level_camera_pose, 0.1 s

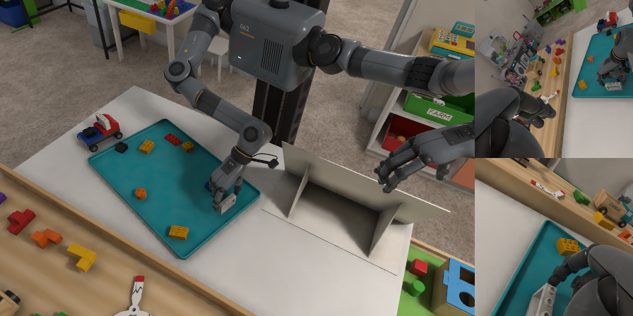R 28 802 589, -1 100 -2, -76 -2 -65, 46, tips 17 4 124, 27 89 125, 6 44 75, -13 40 67. L 371 446 405, 0 100 0, 100 0 4, 96, tips 17 13 122, 29 -106 123, 6 -107 125, -18 -107 121. Base. Camera 1607, 6 72 69, 100 -8 0
R507700397499600498424498435046t500500500i500500500m500500500r500500500 L593612351500600500600500504096t500500500i500500500m500500500r500500500 B500500500

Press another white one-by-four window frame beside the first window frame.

R507701397499600498424498435046t500501500i500499500r500499500 L593611351
